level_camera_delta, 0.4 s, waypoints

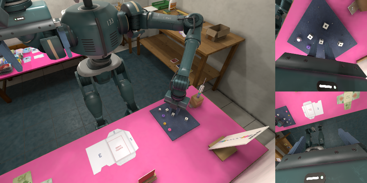R -244 215 324, 0 100 0, -88 0 -47, 110. L 176 659 470, 1 100 0, 86 0 -51, 24. Base. Camera 702, -2 73 69, 100 3 0

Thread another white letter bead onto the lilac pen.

R500500500 L500517500500501500500 B500500500
